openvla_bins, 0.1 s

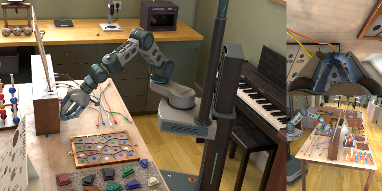R -372 95 1615, -64 75 17, -28 -2 -96, 1, tips 0 -11 159, 11 0 159, 0 8 158, -8 0 158. Base. Camera 925, 7 -89 -45

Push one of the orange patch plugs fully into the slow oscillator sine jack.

127 128 128 126 125 136 0 128 128 128 128 128 127 128 127 127 128 128 127 128 128 128
